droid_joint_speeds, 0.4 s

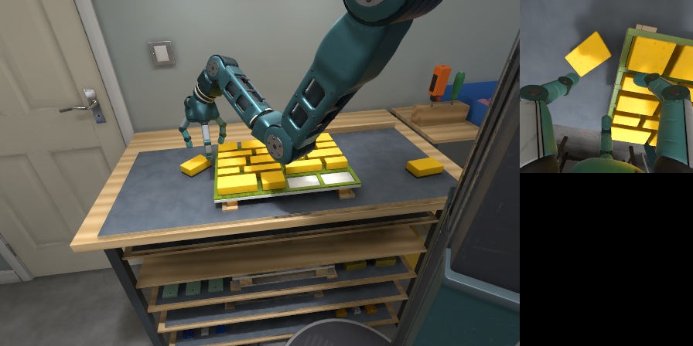R joints 20 26 96 23 -85 150, 560 -124 998, 6 0 -100, -96 -27 -6, 93, tips 0 -55 153, 47 27 153, -48 28 152. Torso joints 769. Base. Camera 12 450 1404, 45 -70 -55, -86 -50 -5

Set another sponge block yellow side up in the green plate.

[0.06, 0.51, -1.25, 0.31, 0.43, -0.37, 0.37, 0.000, 0.000, 0.000, 0.000, 0.000, 0.000, 0.000, 0.000, 0.000, 0.000, 0.000, 0.000, 0.000]
